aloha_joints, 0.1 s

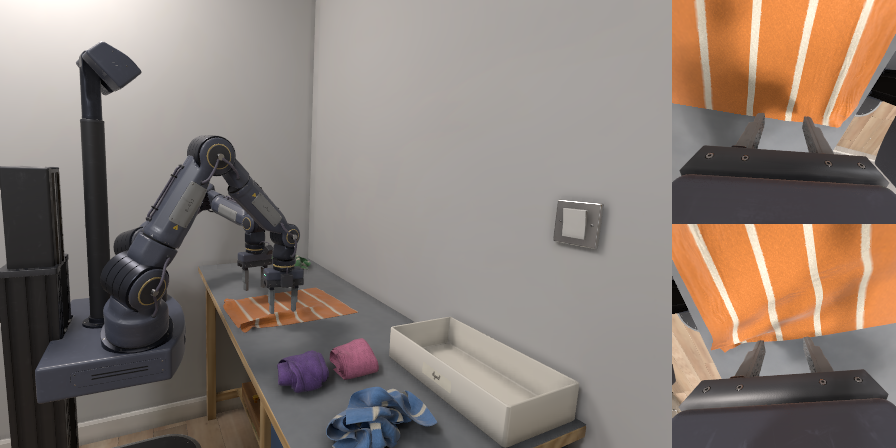R joints -35 38 -25 103 -5 47 -69, 446 -112 811, -1 0 -100, 100 -5 -1, 55. L joints 32 53 66 109 -68 77 -14, 424 132 811, 0 0 -100, -98 -21 0, 55. Torso joints 409. Base. Camera 87 -1167 1231, 44 89 -14, 90 -44 4
[0.556, 0.921, 1.152, 1.909, -1.178, 1.349, -0.243, 0.50, -0.607, 0.664, -0.443, 1.806, -0.095, 0.814, -1.210, 0.50, 0.409, 0.000, 0.000, 0.000]

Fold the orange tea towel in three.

[0.559, 0.961, 1.119, 1.922, -1.229, 1.321, -0.319, 0.50, -0.562, 0.697, -0.406, 1.825, -0.122, 0.747, -1.303, 0.50, 0.409, 0.000, 0.000, 0.000]
